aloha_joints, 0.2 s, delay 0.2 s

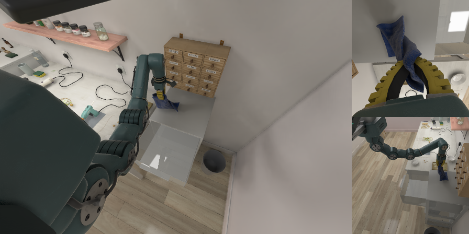R joints -109 40 23 51 0 -113 97, -120 527 1027, 1 1 -100, 22 -98 0, 4. Torso joints 377. Base. Head 113 54. Camera 171 67 1565, -23 53 -81, 92 40 0
[-1.910, 0.701, 0.397, 0.884, -0.007, -1.978, 1.685, 0.04, 0.377, 0.000, 0.000, 0.000, 1.977, 0.951]

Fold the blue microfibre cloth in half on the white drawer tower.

[-1.956, 0.750, 0.536, 0.742, 0.002, -2.030, 1.439, 0.08, 0.377, 0.000, 0.000, 0.000, 1.976, 0.950]
